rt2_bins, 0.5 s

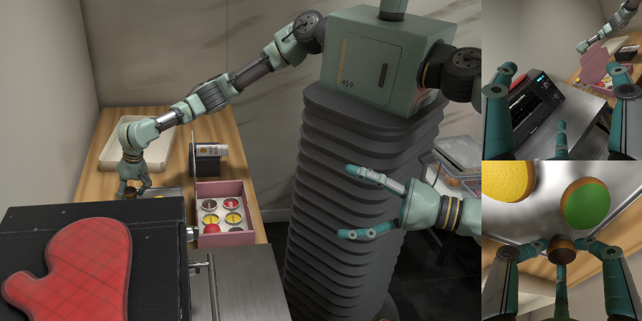R 537 -511 37, 5 -26 -97, 82 -54 18, 47, tips 0 -32 147, 27 16 147, -28 15 147. L 453 200 388, 34 -94 -7, -94 -33 -4, 142, tips 0 82 147, 71 -41 147, -71 -41 147. Base. Camera 1061 483 870, -60 -58 -55, -70 71 3

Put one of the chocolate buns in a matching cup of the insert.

0 127 128 147 128 128 128 199 128 128 128 128 128 128 128 128 128 128 128 128 128 128 128 0 128 128 128 128 128 128 128 128 128 128 128 128
